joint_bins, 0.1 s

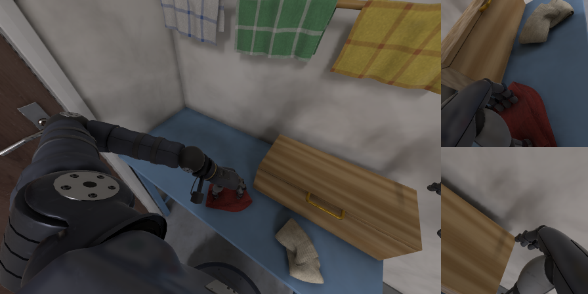R joints 69 64 -55 125 -119 87 -126, 499 -259 233, 0 0 -100, 100 0 0, 96, tips 15 -12 123, 21 106 124, 4 106 125, -13 107 122, -28 104 102. L joints 45 73 -77 136 49 -42 17, 351 180 29, 0 0 -100, -60 80 0, 63, tips 15 -8 125, 21 -86 125, 4 -86 126, -12 -86 122, -27 -88 109. Torso joints 636. Base. Head 35 48. Camera 115 45 586, 55 38 -74, 57 -82 0

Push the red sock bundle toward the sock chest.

128 128 128 128 128 128 128 255 128 128 128 128 128 128 128 128 128 128 128 128 128 128 128 128 120 128 128 125 122 130 165 128 128 128 128 128 128 128 128 128 128 128 128 128 128 128 128 128 128 128 128 128
